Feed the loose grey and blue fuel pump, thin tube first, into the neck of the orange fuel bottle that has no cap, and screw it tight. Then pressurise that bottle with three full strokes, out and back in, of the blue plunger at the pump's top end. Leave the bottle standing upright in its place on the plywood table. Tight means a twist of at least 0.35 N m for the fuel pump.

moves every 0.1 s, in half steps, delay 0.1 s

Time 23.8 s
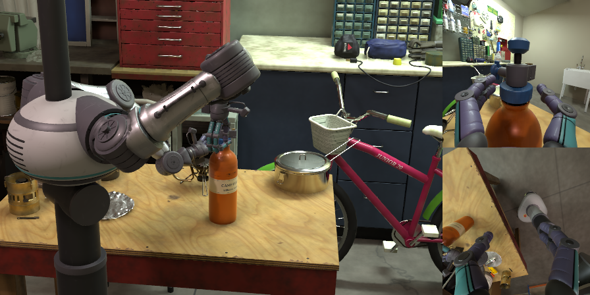C521 R501631596500600500462500407058t500465596i508534597m492534597e505575542 L502661682581479555557503418051t500532596i508470597m492469597e432627660

hold
hold
hold
hold
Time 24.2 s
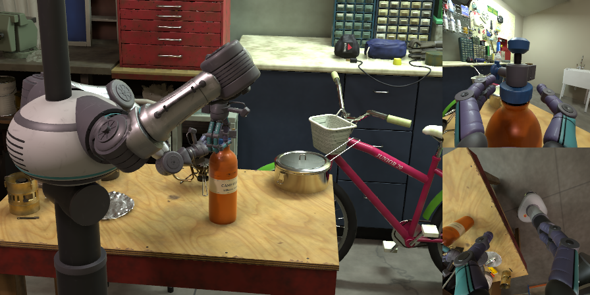C521 R501631596500600500462500407058t500465596i508534597m492534597e505575542 L502661682581479555557503418051t500532596i508470597m492469597e432627660

hold
L497506500495500504500t500501500i500498500m500499500
L497514500491500511500t500502500m500498500
L499518498489500515500t500505500i500494500m500495500
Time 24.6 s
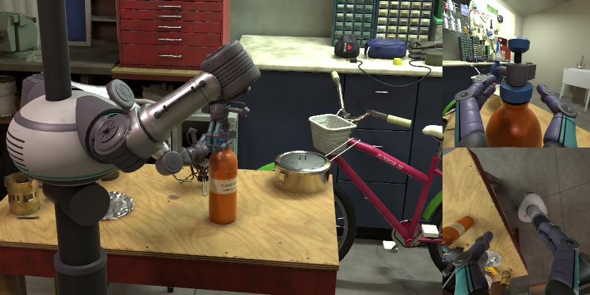C521 R501631596500600500462500407058t500465596i508534597m492534597e505575542 L502661682581480556557503418051t500532596i508469597m492469597e432627660

L497516497489500515500t500508500i500492500m500492500
L499510498492500509500t500510500i500489500m500490500
L499506498t500509501i500489500m500489500
L499516498497500505500t500509501i500490500m500490500
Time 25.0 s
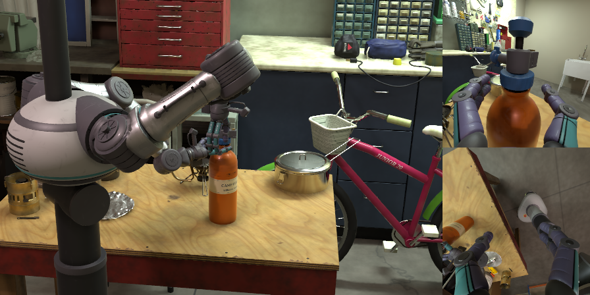C521 R501631596500600500462500407058t500465596i508534597m492534597e505575542 L502665682582492557557502418067t500540596i508461597m492461597e432625661

L497532500491500511500t500506500
L500552500486500517500t500504499
L502566499481500521500m500499500
L504566502483500520500
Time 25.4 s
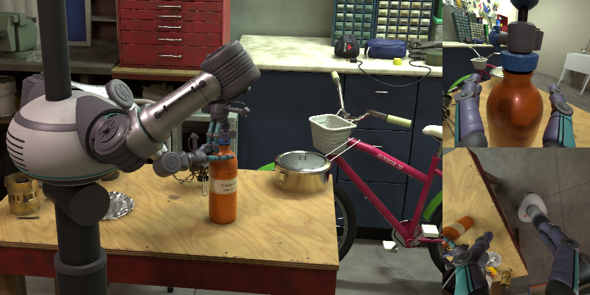C521 R501631596500600500462500407058t500465596i508534597m492534597e505575542 L502672682582502557557502418083t500548597i508451597m492451597e432627660

L507556505486500517500t500501500
L507540505490500513500
L505524503494500508500
L503510500
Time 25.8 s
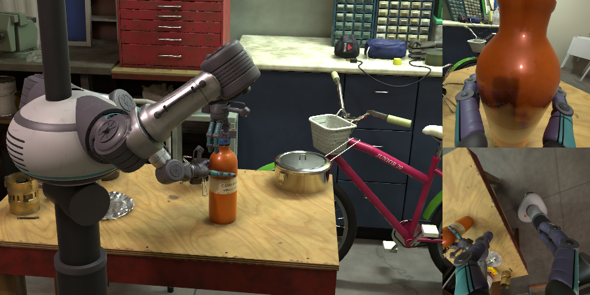C521 R501631596500600500462500407058t500465596i508534597m492534597e505575542 L503684683581519556557500418083t500550596i508451597m492450597e434632656

L500502500498500501500
hold
Lt500497500i500503500m500504500
Lt500493500i500507500m500507500
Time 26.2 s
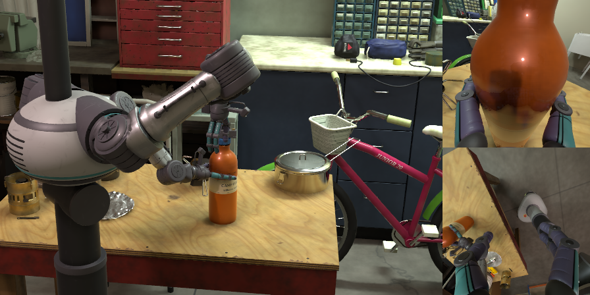C521 R501631596500600500462500407058t500465596i508534597m492534597e505575542 L503686683581521555557500418083t500550596i508451597m492450597e434633656

Lt500490500i500510500m500510500
Lt500489500i500510500
Lt500492502i500503501m500503501
Lt500481503i500513503m500513503
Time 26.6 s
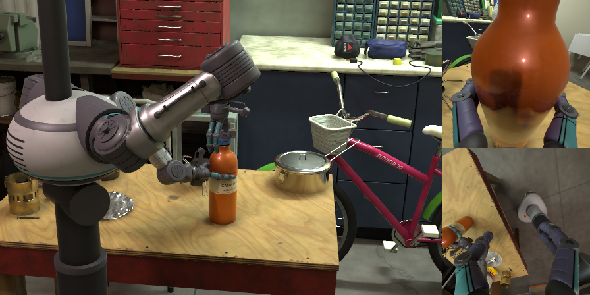C521 R501631596500600500462500407058t500465596i508534597m492534597e505575542 L503686683581521555557500418076t500545596i508457596m492457597e434633656

Lt500469501i500524503m500525503
Lt500466499i500528501m500528501
Lt500465497i500529500m500529500
Li500528500
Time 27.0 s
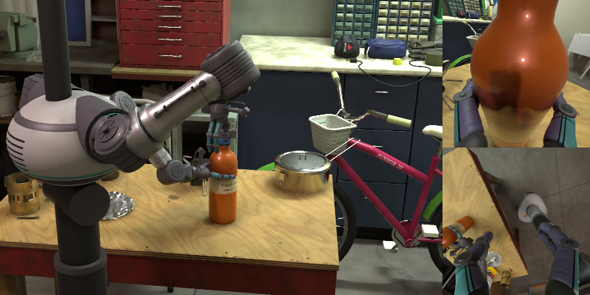C521 R501631596500600500462500407058t500465596i508534597m492534597e505575542 L503686683581521555556500417074t500543597i508458597m492457597e434633656

hold
hold
hold
hold
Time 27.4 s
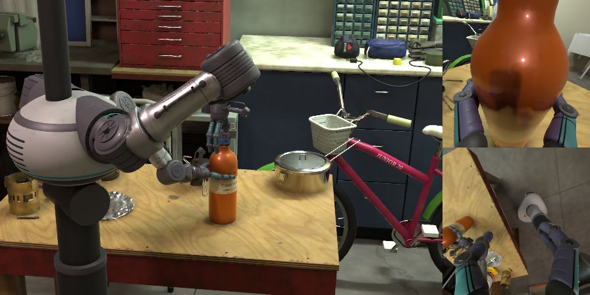C521 R501631596500600500462500407058t500465596i508534597m492534597e505575542 L503686683581521555556500417074t500543596i508458597m492458597e434633656

hold
hold
hold
R495500510500498500500 L498480494500502500500
